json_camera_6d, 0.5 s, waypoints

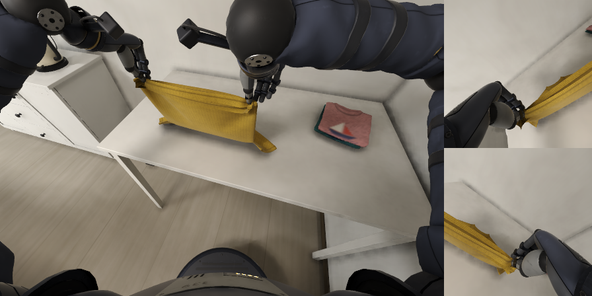R 69 -124 402, 4 50 87, 33 -83 46, 0, tips 15 39 124, 22 52 126, 2 48 124, -12 47 122, -27 49 109. L -217 -200 462, 5 49 87, -32 83 -45, 0, tips 15 -40 124, 22 -53 126, 2 -49 126, -12 -47 122, -27 -49 109. Base. Head 0 52. Camera 537, 0 -62 -78
{"right": {"position": [0.069, -0.124, 0.402], "rotation": [-0.944, -0.263, 0.198, 0.327, -0.826, 0.459], "gripper": 0.000, "thumb": [0.015, 0.039, 0.124], "index": [0.022, 0.052, 0.126], "middle": [0.002, 0.048, 0.124], "ring": [-0.012, 0.047, 0.122], "little": [-0.027, 0.049, 0.109]}, "left": {"position": [-0.217, -0.200, 0.462], "rotation": [0.946, 0.253, -0.203, -0.320, 0.832, -0.453], "gripper": 0.000, "thumb": [0.015, -0.040, 0.124], "index": [0.022, -0.053, 0.126], "middle": [0.002, -0.049, 0.126], "ring": [-0.012, -0.047, 0.122], "little": [-0.027, -0.049, 0.109]}, "base": [0.000, 0.000, 0.000], "head": [0.000, 0.901]}

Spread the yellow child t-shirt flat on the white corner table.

{"right": {"position": [0.052, -0.143, 0.347], "rotation": [-0.918, -0.314, 0.244, 0.390, -0.828, 0.403], "gripper": 0.000, "thumb": [0.021, 0.079, 0.101], "index": [0.018, 0.025, 0.113], "middle": [0.005, 0.039, 0.119], "ring": [-0.012, 0.047, 0.122], "little": [-0.027, 0.050, 0.109]}, "left": {"position": [-0.226, -0.233, 0.418], "rotation": [0.920, 0.310, -0.242, -0.385, 0.834, -0.395], "gripper": 0.000, "thumb": [0.021, -0.078, 0.102], "index": [0.018, -0.026, 0.113], "middle": [0.006, -0.036, 0.118], "ring": [-0.012, -0.048, 0.122], "little": [-0.027, -0.049, 0.109]}, "base": [0.000, 0.000, 0.000], "head": [-0.001, 0.901]}
